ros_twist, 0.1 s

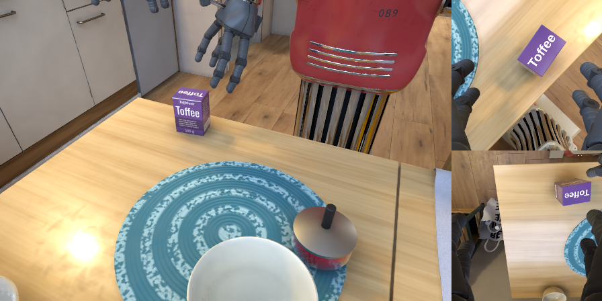R 401 -425 280, 0 0 -100, 0 100 0, 126, tips 18 -74 147, 18 74 147, -18 74 147, -18 -74 147. L 382 -245 153, 30 -33 -89, -73 -68 0, 116, tips 18 66 147, 18 -65 147, -18 -65 147, -18 65 147. Camera 938 52 430, -71 -35 -62, -43 90 -1

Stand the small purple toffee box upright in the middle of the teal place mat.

right_twist: {linear: {x: 0.000, y: 0.000, z: 0.000}, angular: {x: 0.00, y: 0.00, z: 0.00}}
right_gripper: {position: 0.126}
right_thumb: {thumb_x: 0.000, thumb_y: 0.000, thumb_z: 0.000}
right_index: {index_x: 0.000, index_y: 0.000, index_z: 0.000}
right_middle: {middle_x: 0.000, middle_y: 0.000, middle_z: 0.000}
right_ring: {ring_x: 0.000, ring_y: 0.000, ring_z: 0.000}
left_twist: {linear: {x: 0.015, y: -0.034, z: -0.002}, angular: {x: -0.17, y: -0.10, z: -0.76}}
left_gripper: {position: 0.116}
left_thumb: {thumb_x: 0.000, thumb_y: 0.000, thumb_z: 0.000}
left_index: {index_x: 0.000, index_y: 0.000, index_z: 0.000}
left_middle: {middle_x: 0.000, middle_y: 0.000, middle_z: 0.000}
left_ring: {ring_x: 0.000, ring_y: 0.000, ring_z: 0.000}
